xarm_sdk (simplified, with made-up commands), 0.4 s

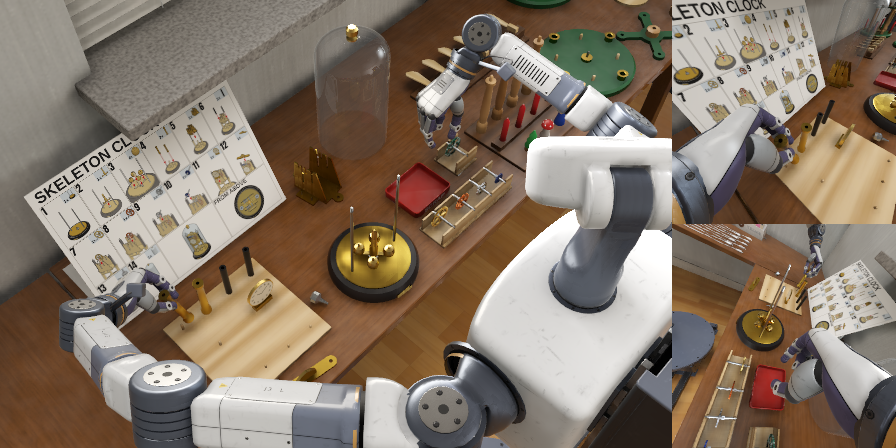R 510 -325 205, -17 5 -98, 26 97 0, 18, tips 15 24 124, 15 70 125, 7 43 74, -10 40 66, -21 39 59. L 647 280 129, -28 -50 -82, -87 49 0, 6, tips 16 -36 123, 23 -54 125, 7 -60 125, -10 -41 57, -22 -41 52. Base. Camera -84 528 1322, 43 -40 -81, -70 -71 -2
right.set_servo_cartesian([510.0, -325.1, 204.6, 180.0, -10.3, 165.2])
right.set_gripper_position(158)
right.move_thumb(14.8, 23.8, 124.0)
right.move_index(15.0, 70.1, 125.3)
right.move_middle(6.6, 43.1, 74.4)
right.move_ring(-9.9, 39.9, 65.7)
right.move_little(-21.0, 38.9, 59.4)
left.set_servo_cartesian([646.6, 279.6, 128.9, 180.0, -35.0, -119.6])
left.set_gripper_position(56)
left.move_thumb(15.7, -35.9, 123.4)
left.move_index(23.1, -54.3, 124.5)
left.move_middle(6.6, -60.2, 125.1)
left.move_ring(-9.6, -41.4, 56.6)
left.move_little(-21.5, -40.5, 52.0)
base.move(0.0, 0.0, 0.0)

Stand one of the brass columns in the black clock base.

right.set_servo_cartesian([509.8, -325.2, 204.7, 179.9, -10.2, 165.2])
right.set_gripper_position(160)
right.move_thumb(15.0, 24.2, 124.1)
right.move_index(14.9, 69.0, 125.3)
right.move_middle(6.5, 43.2, 74.0)
right.move_ring(-9.9, 40.0, 65.9)
right.move_little(-20.7, 38.9, 59.4)
left.set_servo_cartesian([633.8, 268.4, 142.8, 180.1, -34.8, -120.7])
left.set_gripper_position(0)
left.move_thumb(17.1, -50.1, 118.2)
left.move_index(21.9, -49.0, 122.5)
left.move_middle(6.0, -51.6, 121.5)
left.move_ring(-10.6, -42.2, 55.9)
left.move_little(-21.3, -40.9, 51.6)
